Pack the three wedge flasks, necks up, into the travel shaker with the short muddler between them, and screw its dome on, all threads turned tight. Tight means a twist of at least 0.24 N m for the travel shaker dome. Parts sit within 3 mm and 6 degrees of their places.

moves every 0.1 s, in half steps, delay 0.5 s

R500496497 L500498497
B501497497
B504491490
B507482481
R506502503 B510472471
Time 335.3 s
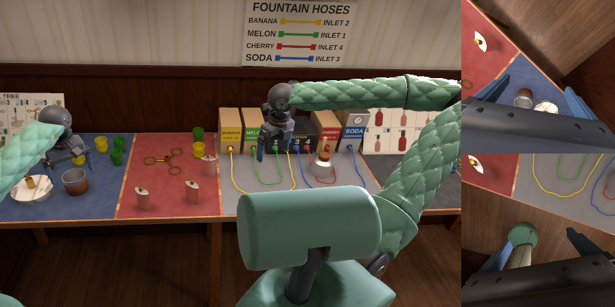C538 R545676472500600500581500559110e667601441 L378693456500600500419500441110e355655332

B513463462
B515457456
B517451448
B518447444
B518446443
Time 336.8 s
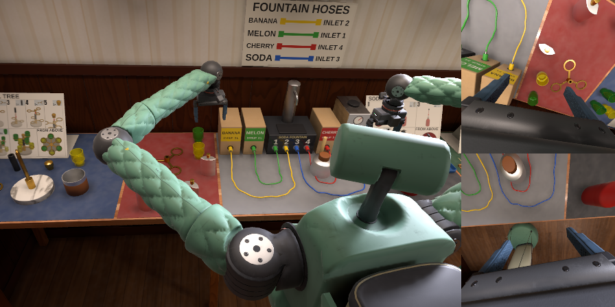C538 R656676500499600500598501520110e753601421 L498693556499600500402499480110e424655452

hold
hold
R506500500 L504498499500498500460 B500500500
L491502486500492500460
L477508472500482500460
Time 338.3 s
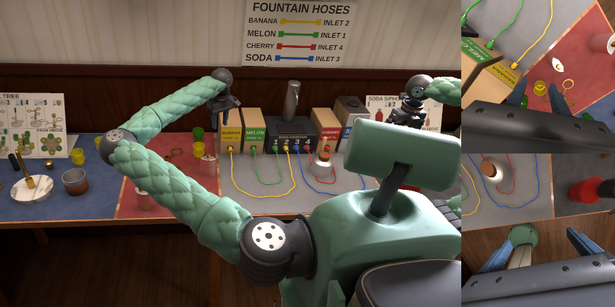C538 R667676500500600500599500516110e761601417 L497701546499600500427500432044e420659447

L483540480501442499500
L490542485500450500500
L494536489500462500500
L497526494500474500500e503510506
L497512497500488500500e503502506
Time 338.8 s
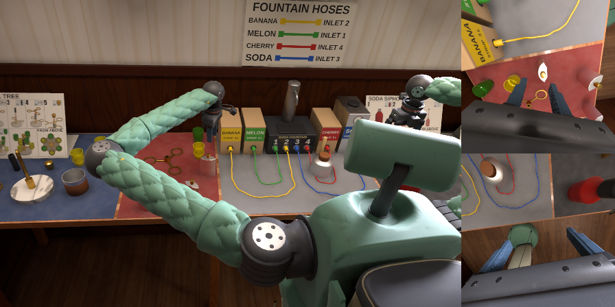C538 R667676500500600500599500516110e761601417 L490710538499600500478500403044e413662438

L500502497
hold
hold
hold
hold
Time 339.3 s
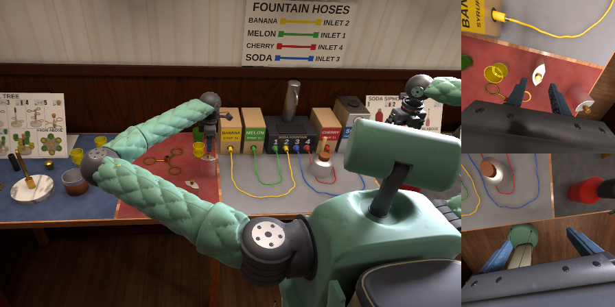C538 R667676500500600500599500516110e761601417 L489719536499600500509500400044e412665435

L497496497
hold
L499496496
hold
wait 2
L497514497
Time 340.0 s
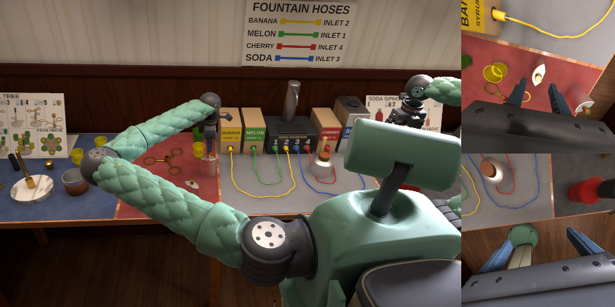C538 R667676500500600500599500516110e761601417 L488719536499600500509500400044e412665435

L497530497501500499500
L497538497
L497538497
L497538497
L499532499
L500516497
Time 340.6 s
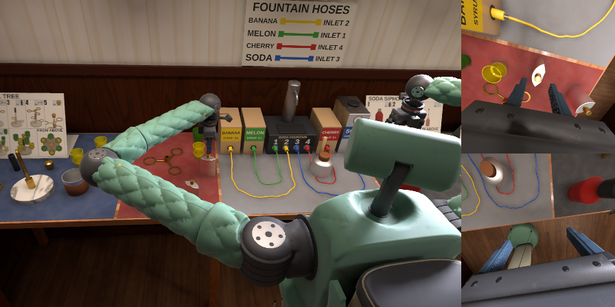C538 R667676500500600500599500516110e761601417 L488723535500600500509500400044e411667435

L500504497
hold
hold
L500496497500500500460
L500496497500500500460
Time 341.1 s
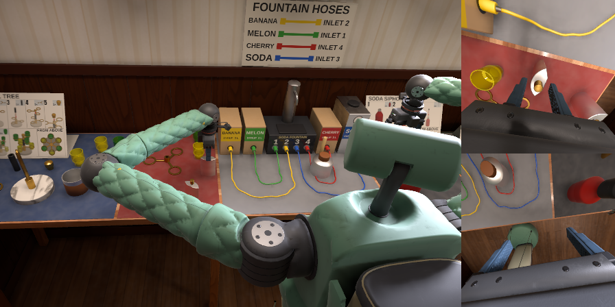C538 R667676500500600500599500516110e761601417 L488732535500600500509500400044e411671434

L499498499500500500460
L499498499500500500470
hold
hold
L500496497
L500480497
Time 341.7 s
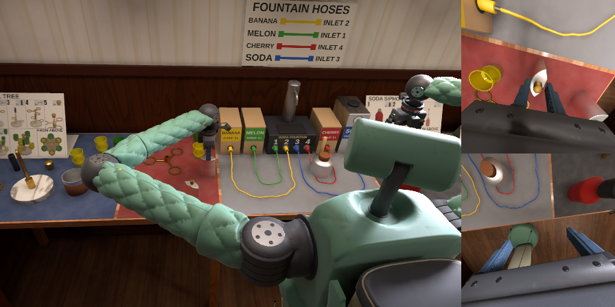C538 R667676500500600500599500516110e761601417 L488732535500600500509500400016e411671435

L500458497
Re490492513 L500428497e506472508
L499404499e504460507
L494382497
L487380496
L459390491500498500500
L426412481
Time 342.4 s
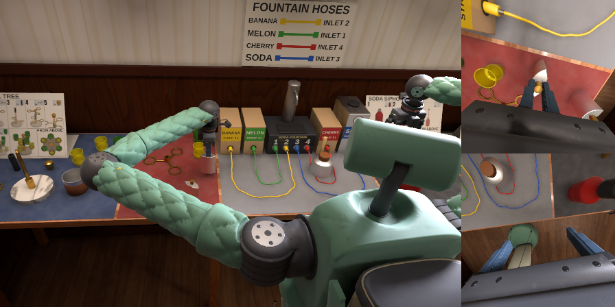C538 R666676500500600500599500516110e761601417 L488724535500600500509500400015e411667434

L396444475500498500500e474486447
L382476472500498500500e471496438
L377494472500498500500
L374496472500498500500
R501498499 L377496472500496500500
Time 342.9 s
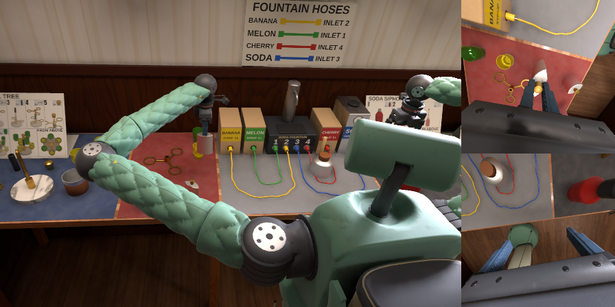C538 R667676500500600500599500516110e761601417 L479695534500600500510500400015e409658429

L379498472
L381498474e485504452
L382496472500498503500e488500458
L378496471500496503500
L378496471
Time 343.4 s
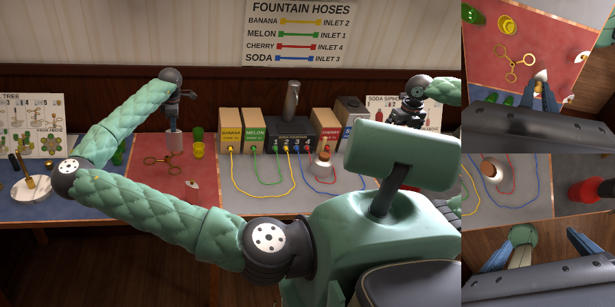C538 R666676500500600500599500516110e761601417 L446692527501600500512500401015e401659411

L377496472500498500500
L378496474500498500500
L381496474
L379496472500496503500e498498493
L382494472e500496497
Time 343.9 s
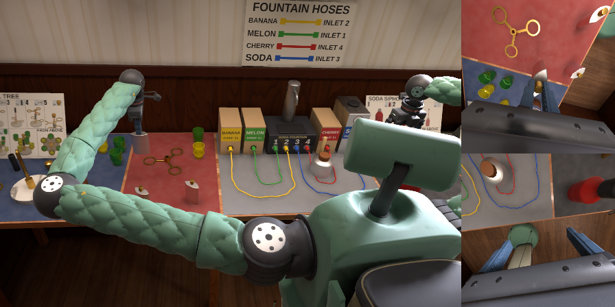C538 R666676500500600500599500516110e761601417 L412692520500600500514500401015e396660397

L384494474501498501500e501496504
L384498474
L388506475
L415536482499498501500
L445562488
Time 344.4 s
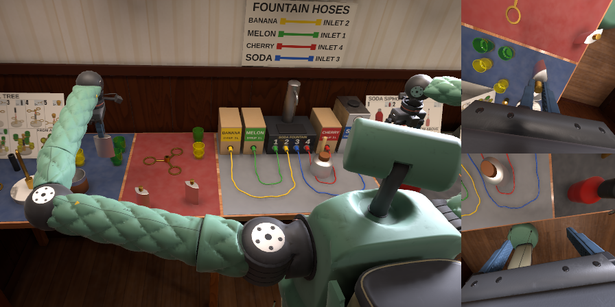C538 R666675500500600500599500516110e761601417 L378692514500600500517500401015e395661390

L477562495
L497544497
L506520500
hold
hold
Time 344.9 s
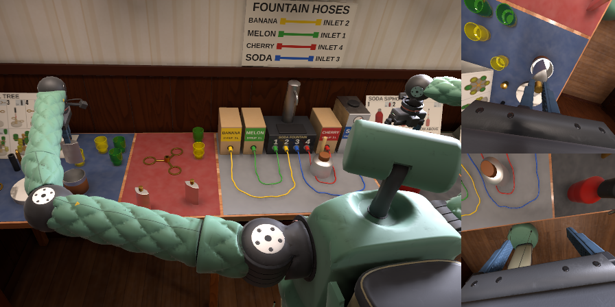C538 R666675500500600500599500516110e761601417 L352701508501600500518499402015e395663391

hold
hold
hold
L504494499
L507492498
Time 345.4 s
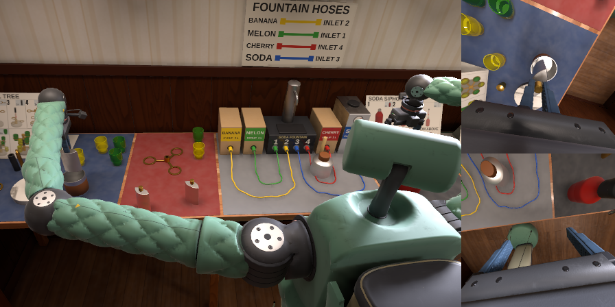C538 R666676500500600500599500516110e761601417 L351707508500600500518500402015e395665390

hold
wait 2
L500510497501498501500
L501526496
L501538496
L503544500
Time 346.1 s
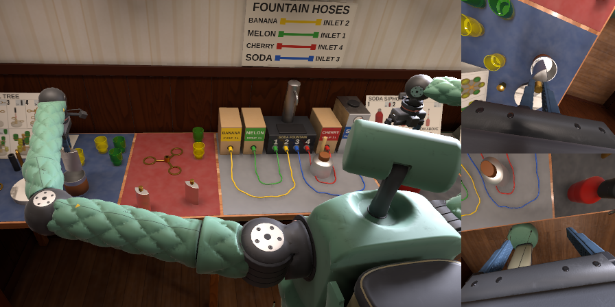C538 R666676500500600500599500516110e761601417 L352707509500600500518500402015e395665390

L503554503e503508517
L501558504
L501554501
L503544500
L503528500
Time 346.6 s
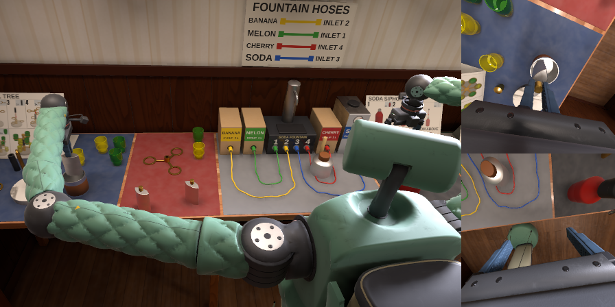C538 R666675500500600500599500516110e761601417 L351716509500600500519500402015e395667389

L503514500
L501504499
hold
hold
hold
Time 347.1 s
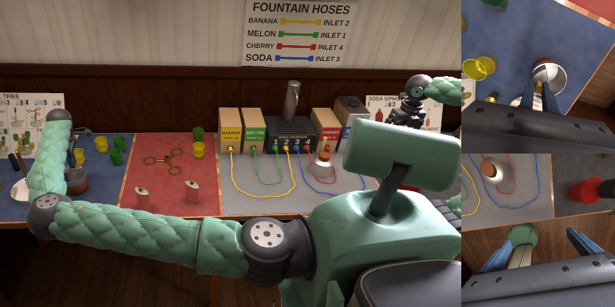C538 R666676500500600500599500516110e761601417 L351730510500600500519500402015e395669390

L503498497500500500518
hold
hold
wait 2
L503494500
L503486500
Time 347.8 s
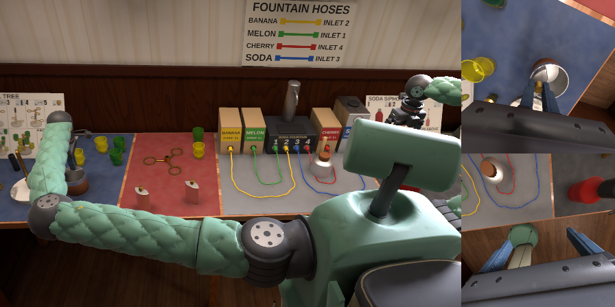C538 R666676500500600500599500516110e761601417 L351731510500600500519500402015e395670390

L503470497
L506452497
L511436494
L534436485
L570450471
L598468462
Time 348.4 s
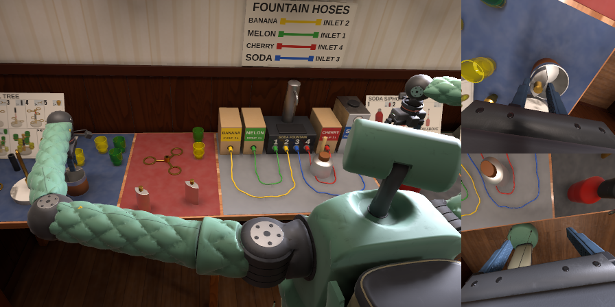C538 R666676500500600500599500516110e761601417 L351730510500600500519500402033e395669390

L614484457
L620494454
L618498456
L618498456
L618498456
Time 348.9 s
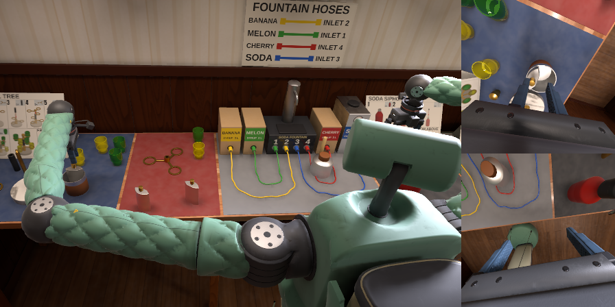C538 R666676500500600500599500516110e761601417 L361717505500600500519500402033e393667381

L620498454
L618498456
L612498456
L603500460
L580508469
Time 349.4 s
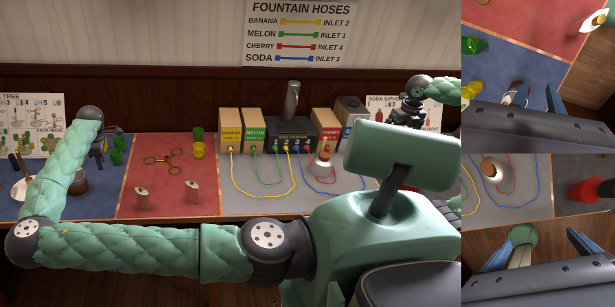C538 R666676500500600500599500516110e761601417 L392716493499600501519501402033e393668365

L549520481
L522520491
hold
L504500499
hold
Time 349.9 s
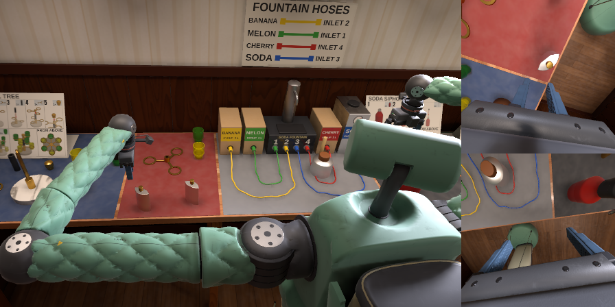C538 R666676499500600500599500516110e761601417 L421716482499600501519501402033e393668359

hold
L503510497500500500510
L503526497
L503534497
L501536499
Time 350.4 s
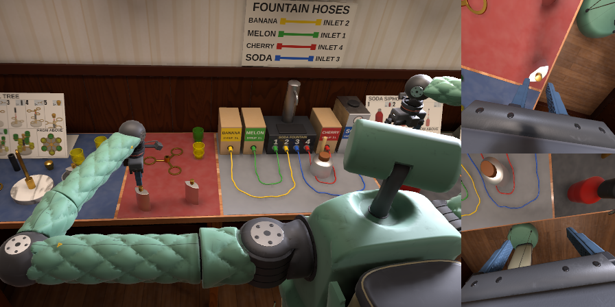C538 R666676500500600500599500516110e761601417 L425720480500600500519500402033e393668358

L501534499
L501526499
L503512497
hold
hold
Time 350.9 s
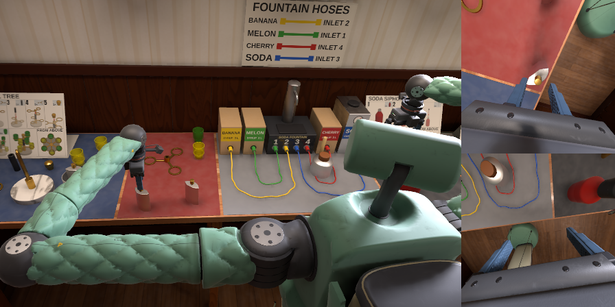C538 R666676500500600500599500516110e761601417 L426726480500600500519500402043e393669358

hold
L503496500500500500460
L503498500500500500460
L501498499500500500460
L501496499500500500460
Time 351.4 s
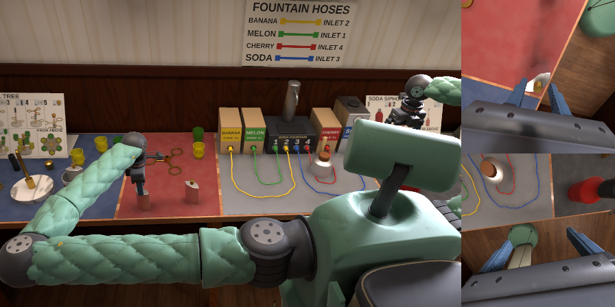C538 R666676500500600500599500516110e761601417 L425731480500600500519500402043e393669358

L501496499500500500480
hold
L503486497
L503468497
L501440499
L501412499
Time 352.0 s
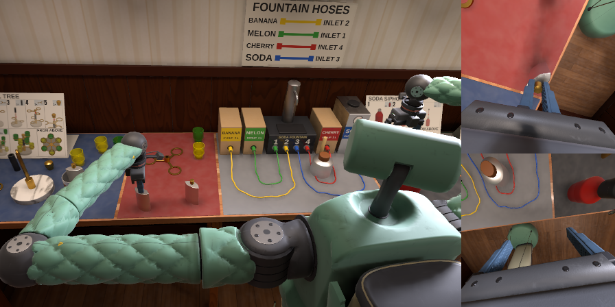C538 R666676500500600500599500516110e761601417 L425731480500600500519500402016e393670358

L500390500
L496378499500502500500
L473380505500506500500
L441400512500510500500
L411432520499510501500
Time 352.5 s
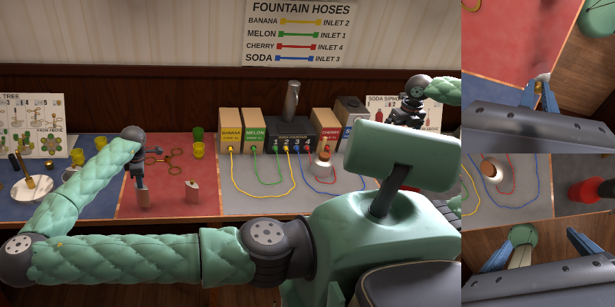C538 R666675500500600500599500516110e761601417 L425720480500600500519500402015e393669358

L389464523499512501500
L377488526501512501500
L376496527501512501500
Re493496510 L377498526500512503500e499494538
L377498526500512503500
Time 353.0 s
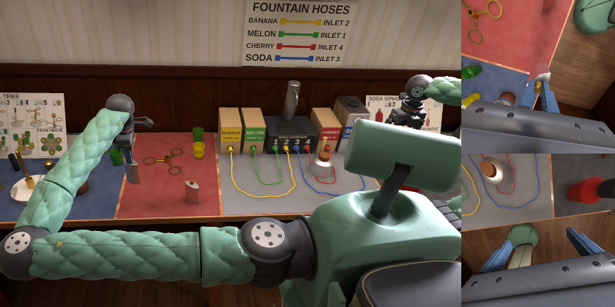C538 R666676500500600500599500516110e761601417 L413693483501600500513500401015e393666362

L376496527501512501500
L377498526500510503500
L384502524500510503500
L391512523500508503500
L422522517500506503500
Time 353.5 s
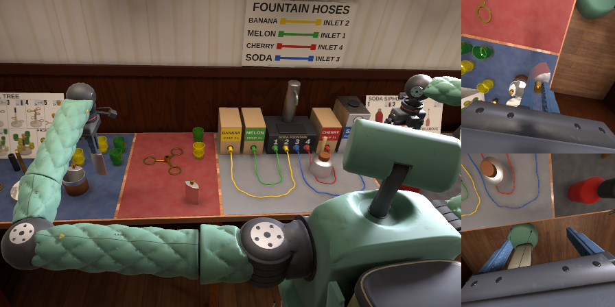C538 R666675500500600500599500516110e761601417 L379691491501600500501500400015e393666369

L461530509501504504500
L487526502
L500512497
L503500497500502500500
hold
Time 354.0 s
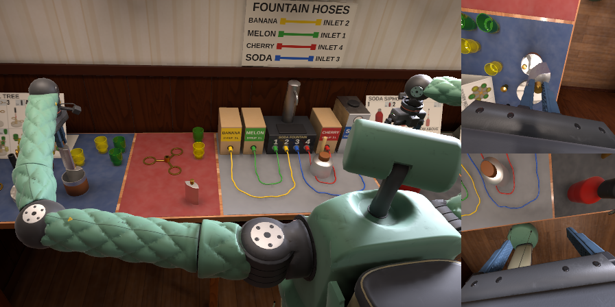C538 R666676500500600500599500516110e761601417 L350694498502600499493500400015e394666383

hold
L501514501500498500500
L503530500
L504540499500498500500
L504544499
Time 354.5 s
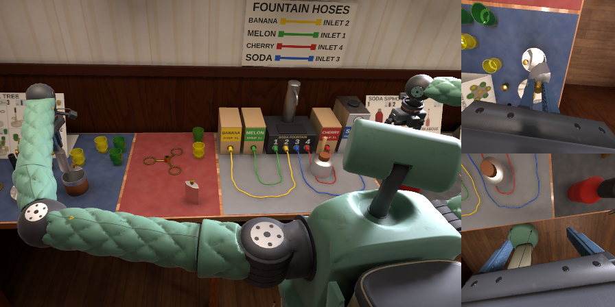C538 R666675499500600500599500516110e761601417 L348698499500600500491500400015e394667383

L501546499500502500500
L501548499500506500500e500508508
L499556499500516500500e502506507
L497560500501526501500
L496560499500526500500
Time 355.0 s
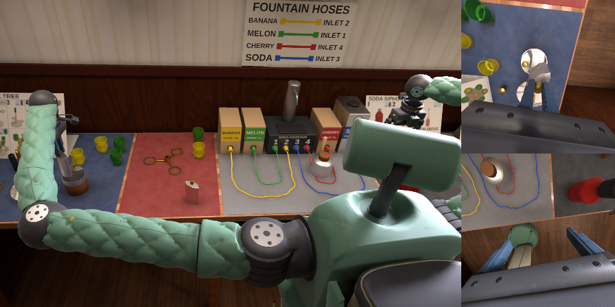C538 R666675500500600500599500516110e761601417 L348708499500600500493500400015e394669382

L496552499500520500500
L499536499500512500500
L501522499
L503508497
hold
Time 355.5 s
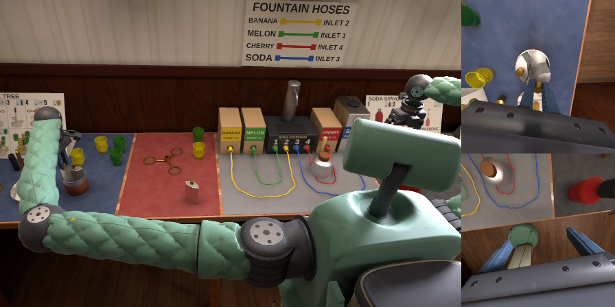C538 R666676500500600500599500516110e761601417 L347724500500600500477500403015e394671382

hold
hold
L501498499500500500518
hold
hold
